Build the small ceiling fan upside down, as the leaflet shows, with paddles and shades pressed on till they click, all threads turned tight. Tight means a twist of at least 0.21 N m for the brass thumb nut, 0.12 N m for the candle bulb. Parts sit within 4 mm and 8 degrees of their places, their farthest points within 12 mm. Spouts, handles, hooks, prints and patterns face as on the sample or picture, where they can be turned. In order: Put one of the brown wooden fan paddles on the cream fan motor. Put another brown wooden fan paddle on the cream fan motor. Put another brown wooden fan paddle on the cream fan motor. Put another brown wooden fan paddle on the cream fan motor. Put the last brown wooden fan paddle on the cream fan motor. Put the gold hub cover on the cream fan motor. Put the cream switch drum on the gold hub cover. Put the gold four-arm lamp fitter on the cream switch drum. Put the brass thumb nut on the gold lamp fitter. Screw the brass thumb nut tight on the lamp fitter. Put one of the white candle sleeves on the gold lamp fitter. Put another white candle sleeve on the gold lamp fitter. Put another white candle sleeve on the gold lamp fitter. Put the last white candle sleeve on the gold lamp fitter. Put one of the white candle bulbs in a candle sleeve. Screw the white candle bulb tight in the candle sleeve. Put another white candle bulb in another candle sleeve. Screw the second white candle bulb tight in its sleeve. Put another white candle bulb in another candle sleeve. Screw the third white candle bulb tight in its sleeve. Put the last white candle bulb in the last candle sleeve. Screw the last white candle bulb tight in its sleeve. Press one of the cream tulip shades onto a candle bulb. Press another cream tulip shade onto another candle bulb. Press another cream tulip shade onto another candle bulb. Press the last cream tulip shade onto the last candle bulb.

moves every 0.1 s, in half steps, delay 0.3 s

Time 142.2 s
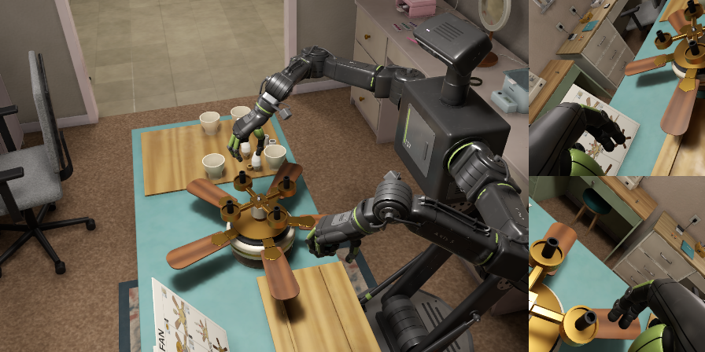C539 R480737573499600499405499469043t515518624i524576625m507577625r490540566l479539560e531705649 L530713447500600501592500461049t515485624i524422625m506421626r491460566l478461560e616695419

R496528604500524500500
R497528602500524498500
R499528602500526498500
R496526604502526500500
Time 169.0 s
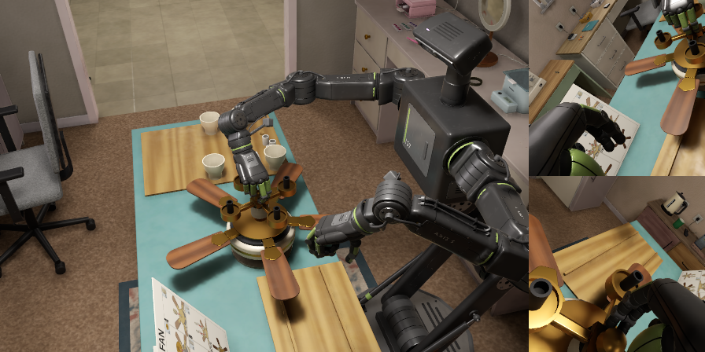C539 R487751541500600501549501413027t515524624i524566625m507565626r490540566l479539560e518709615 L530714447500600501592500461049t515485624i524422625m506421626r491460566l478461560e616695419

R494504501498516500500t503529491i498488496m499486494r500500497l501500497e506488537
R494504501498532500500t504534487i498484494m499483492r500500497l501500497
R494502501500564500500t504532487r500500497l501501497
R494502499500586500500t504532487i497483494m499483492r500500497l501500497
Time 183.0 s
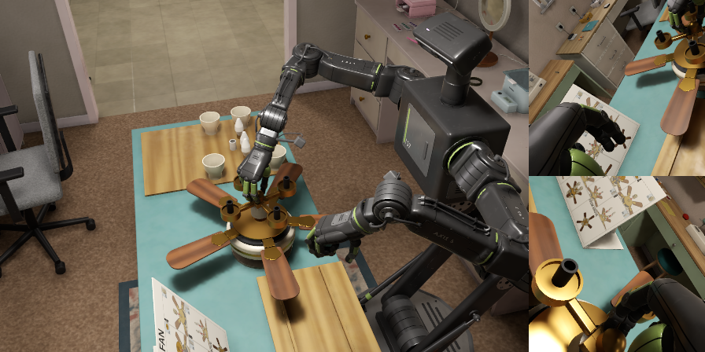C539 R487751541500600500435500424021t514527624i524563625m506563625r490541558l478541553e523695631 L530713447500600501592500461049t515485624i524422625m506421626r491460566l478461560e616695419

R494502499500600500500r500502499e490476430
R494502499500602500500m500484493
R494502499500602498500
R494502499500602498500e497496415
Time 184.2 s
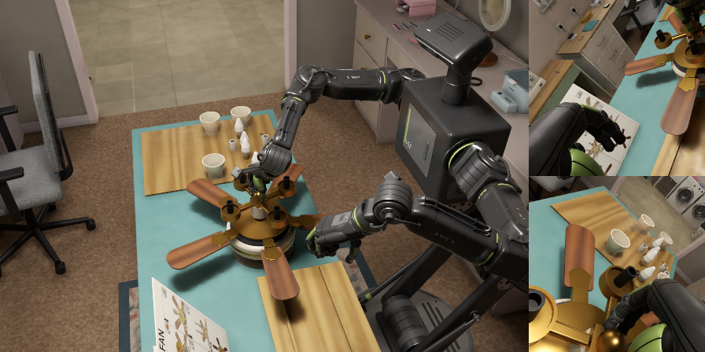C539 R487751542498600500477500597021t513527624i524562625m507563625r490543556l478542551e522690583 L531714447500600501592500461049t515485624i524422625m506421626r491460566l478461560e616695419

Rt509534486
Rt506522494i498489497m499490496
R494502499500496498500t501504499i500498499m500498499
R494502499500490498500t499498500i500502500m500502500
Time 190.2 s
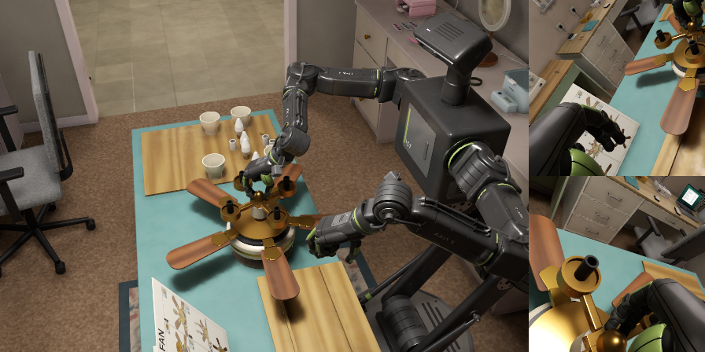C539 R487752541499600498408500540021t513527624i523562625m505562625r489542556l478542551e518699610 L531714447500600501592500461049t515485624i524422625m506421626r491460566l478461560e616695419

R496504502500602500500e521472420
R496502502500574498500e516484447
R496502500500532498500
hold
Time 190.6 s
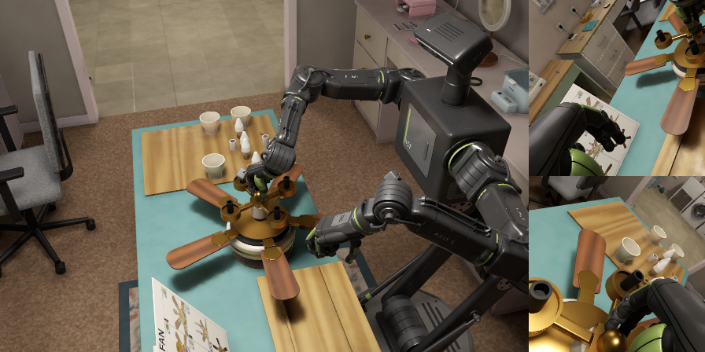C539 R487752541498600499461500592021t513527624i523562625m505562625r489542556l478542551e520692590 L531714447500600501592500461049t515485624i524422625m506421626r491460566l478461560e616695419

hold
R494502501498498498500t506531489i498484494m500486494
R494502501498494498500t503514497i499492498m500493498
R496502500500488498500t500499500i500501500m500501500
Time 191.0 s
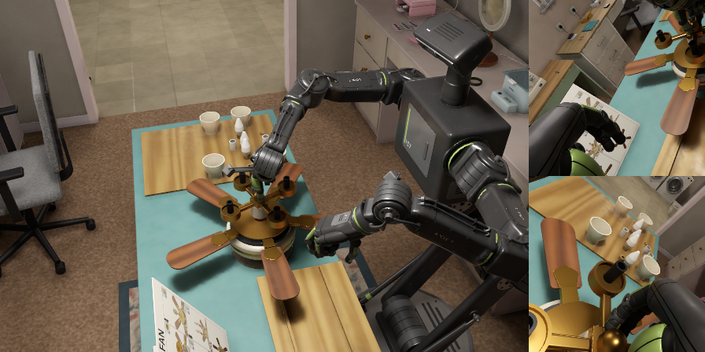C539 R487752541498600500483500599021t513527624i523562625m505562625r489542556l478542551e522691582 L530714447500600501592500461049t515485624i524422625m506421626r491460566l478461560e616695419

R496502500500476498500t500498500i500503500m500503500
R494504499500446498500t500496500i500504500m500505500
R494504499500414500500t500493500i500509500m501510500r500498502l500499501
R496504502498398500500t501494500m501508500r500498506l501498505e497454582
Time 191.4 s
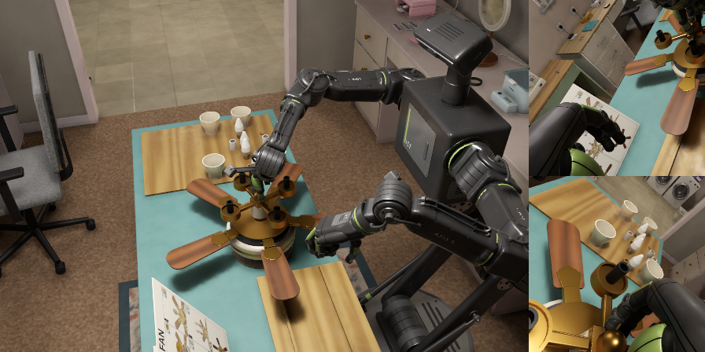C539 R487751541498600500477500597024t514525624i523564625m505564625r489542556l478542551e522691583 L530714447500600501592500461049t515485624i524422625m506421626r491460566l478461560e616695419

R498502502498396498500t501498500r500500505l500499504
R500504500500396498500t501501500r500500503l501499503
R498504498500396500500t501502500r500500502l500500502e505482595
R496504498500396500500r500500502
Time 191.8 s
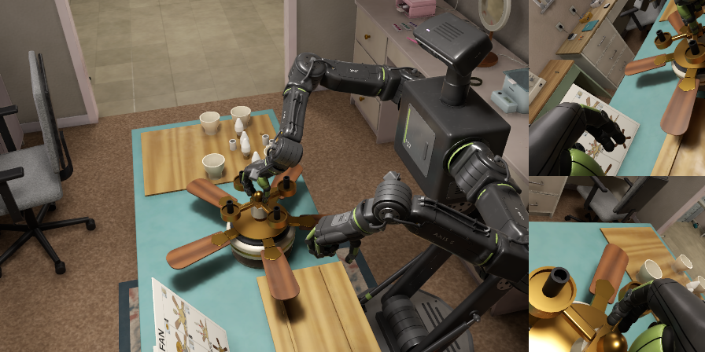C539 R486751542499600499423500564040t514518624i523572625m506573625r490541560l478540554e521685594 L530714447500600501592500461049t515485624i524422625m506421626r491460566l478461560e616695419

R498504498500396498500m501500500r500500502l500500502
R498504500500398498500r500500502e514506588
R498504500498402498500r500500502l501500502e516500570
R496502500498414498500r500500502
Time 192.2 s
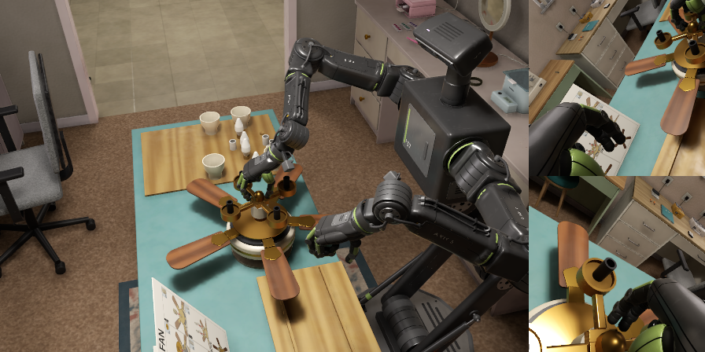C539 R487752541500600499400499491039t515520624i523573625m506574625r490541563l478540557e522683614 L530714447500600501592500461049t515485624i524422625m506421626r491460566l478461560e616695419

R494502499498426500500e510508537
R494504499498432500500r500499501l500499501
R494504501500432500500
R494502501500432500500e494562517
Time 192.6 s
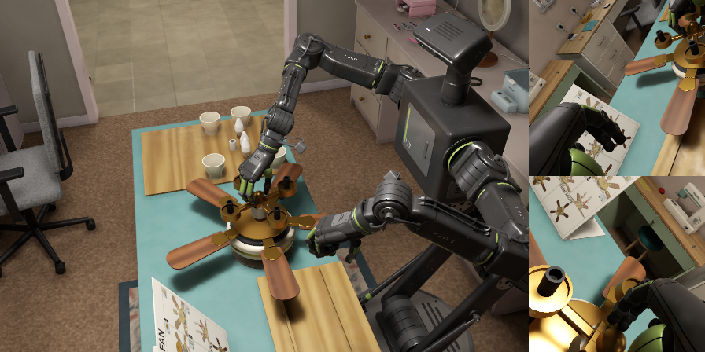C539 R487751541500600500429500429039t515520624i523573625m507574625r490541565l479540559e524685627 L530714447500600501592500461049t515485624i524422625m506421626r491460566l478461560e616695419

R496504502500432500500e493582511
R496504504500422500500e489584489
R496504502502410500500
R496504502500400500500
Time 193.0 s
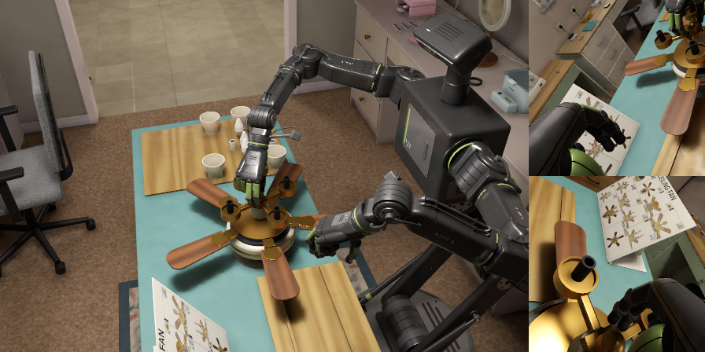C539 R487751540501600500473500404039t515520624i523573625m507574625r490540566l478539560e523695630 L530713447500600501592500461049t515485624i524422625m506421626r491460566l478461560e616695419

R496502500500396500500
R496504500500422500500
R496504500500464500500
hold
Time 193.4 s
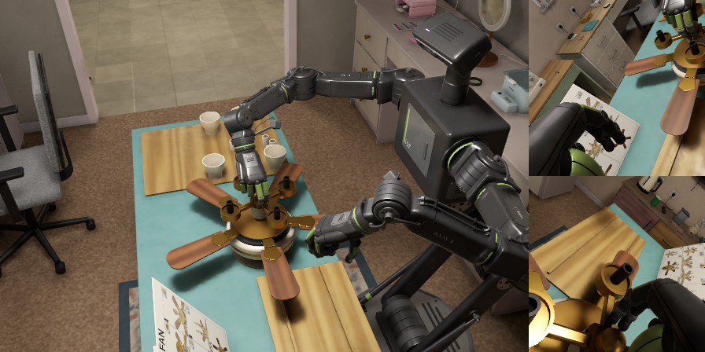C539 R487751541501600500539500408039t515520624i523573625m507574625r490540566l478539560e519709620 L530714447500600501592500461049t515485624i524422625m506421626r491460566l478461560e616695419

hold
hold
hold
R492502499500502502500t500505500i500495500m500495500
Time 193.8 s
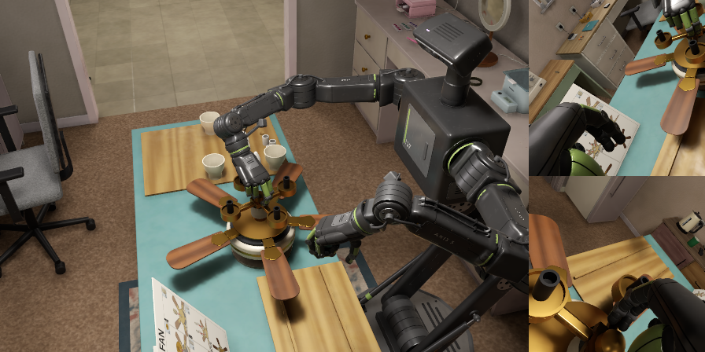C539 R488751541500600500561500421039t515520624i523573625m507574625r490540566l478539560e518710610 L531714447500600501592500461049t515485624i524422625m506421626r491460566l478461560e616695419

R494502499500506502500
R494502501t500505500i501495500m500495500
R494504501500504500500t500504500i500495500m500495500
Rt500504500i500495500m500495500
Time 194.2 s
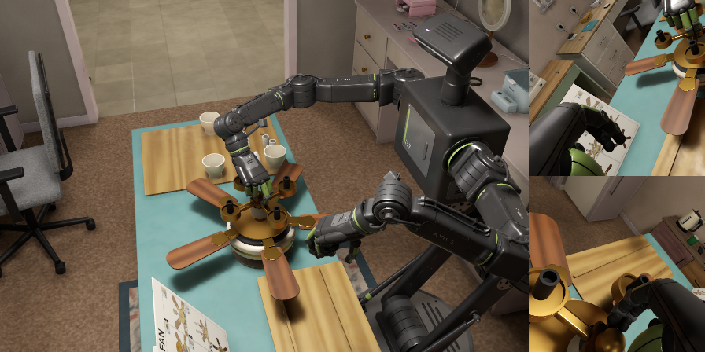C539 R487751541499600500560501420031t515523624i523570625m507570625r490540566l478539560e518709611 L530714447500600501592500461049t515485624i524422625m506421626r491460566l478461560e616695419

R494504499500502500500t500499500i500495500m500495500
R496504500500504500500i500499500m500495500
R494504501500506500500t501509498i499496499m499497499
R494504503500514500500t502524493i499491497m499493496r500500498l501501498
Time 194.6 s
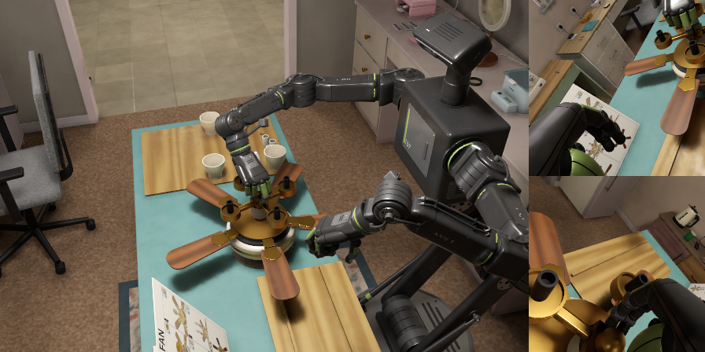C539 R487751541499600500558501418025t515525625i524565626m507565626r490540566l478539560e518710611 L530714447500600501592500461049t515485624i524422625m506421626r491460566l478461560e616695419

R494504503500528500500t503528491i498488496m499490495r500500497l501501497
R494502501500558500500e510486572
R494502499500586500500i498487496m500489495r500500497l501501497
R494502499498592500500t503524492r500500497e521464585 Le516504500
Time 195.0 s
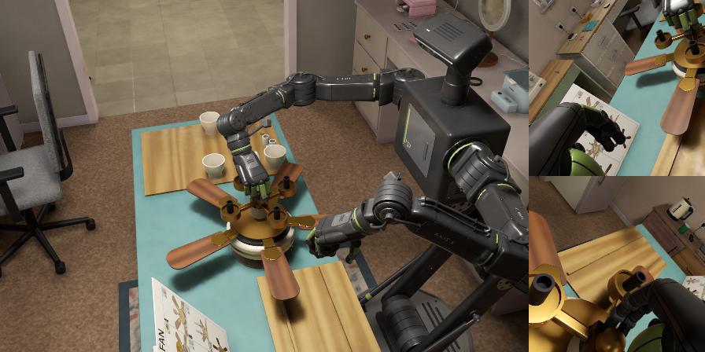C539 R487751541499600501548501412021t514527624i524564625m506564625r490540564l479539558e518710615 L530714447500600501592500461049t515485624i524422625m506421626r491460566l478461560e616695419

R494502499498586500500t503526491i498486495m500488495l500500498
R494502499498580500500t503528490i497485495r500501497l500500498e517450546
R494502499498578500500t504530489m499487494l500500498
R494502499498576500500r500501497l500501498e510446515
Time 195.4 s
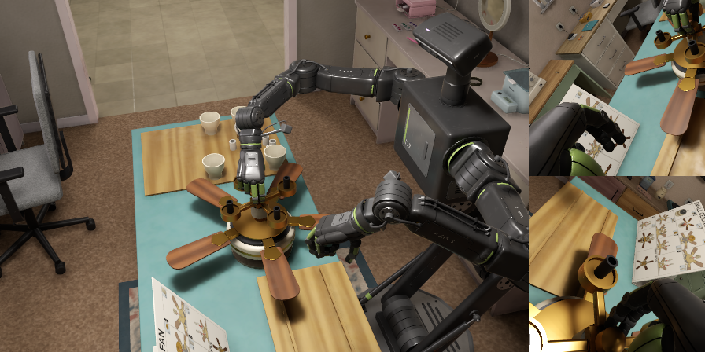C539 R487752541500600501494501400021t515528624i524564625m506563625r490540561l479540555e521706627 L531714447500600501592500461049t515485624i524422625m506421626r491460566l478461560e616694419

R494502499498576500500t504533487i497484494m499486494l500501498e506448499
R494502499500578498500t505535486i497482494m500485494r500501498
R494502499500582498500l500501499
R492502499500590500500m500485493r500501499e491474453
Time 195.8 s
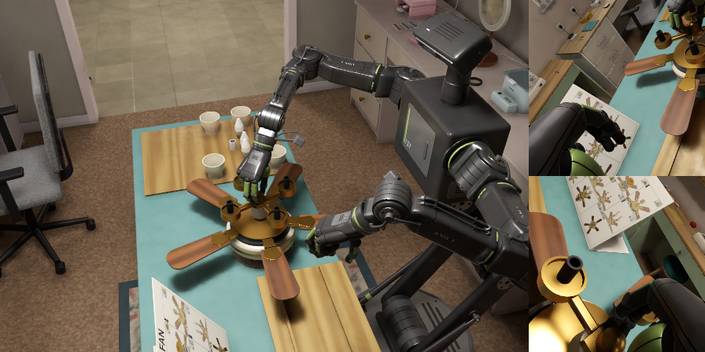C539 R487752541500600500435500424021t514527624i523564625m506563625r490541558l478541552e523694631 L530714447500600501592500461049t515485624i524422625m506421626r491460566l478461560e616694419

R494504499500600500500r500501499e489474434
R494504499502604500500
R494502499502606500500
R492502501502606500500e494496409
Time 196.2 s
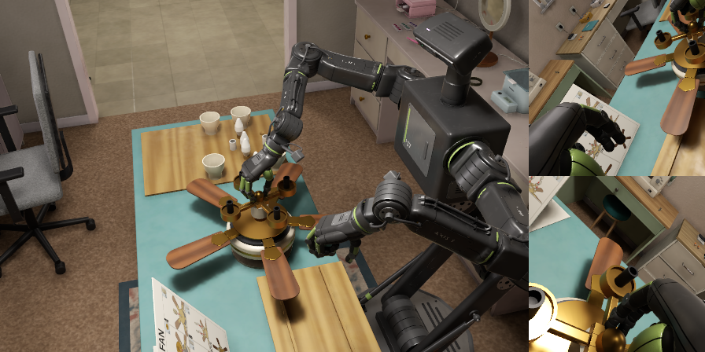C539 R487752541500600499402500480021t514527624i523563625m507563625r490542556l478542551e521690621 L530713447500600501592500461049t515485624i524422625m506421626r491460566l478461560e616694419

R494502501502604500500e500498413
R494502501500606498500
R494504501500606498500e509502419
R494504501502606498500e517488417
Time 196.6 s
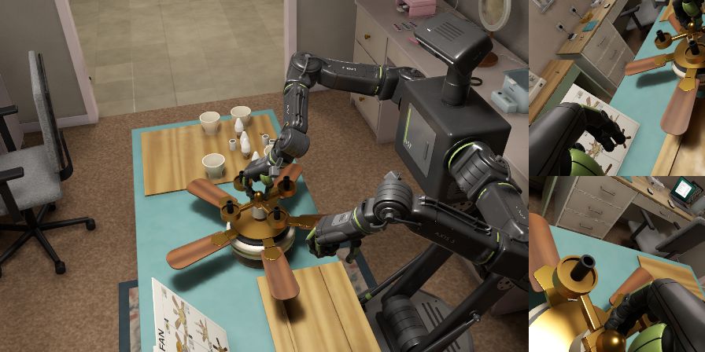C539 R487752541499600499411500546021t513527624i523563625m507563625r490543556l478542551e519690606 L531713447500600501592500461049t515485624i524422625m506421626r491460566l478461560e616694419

R496502502502594498500e518484426
R494502499502558500500t509535485i498484494
hold
R494502501500504498500
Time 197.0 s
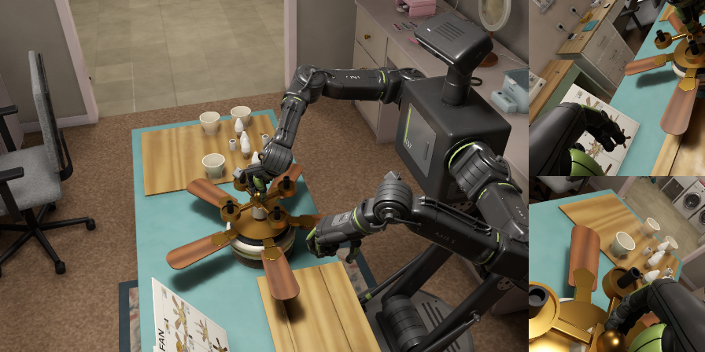C539 R487752541499600499467501594021t512527624i523563625m507563625r490543556l478542551e521691588 L531714447500600501592500461049t515485624i524422625m506421626r491460566l478461560e616694419

hold
Rt507526492i498489496m499489495
R494502501500498498500t502508499i499497499m500497499
R494502501500492498500t500499500i500501500m500501500
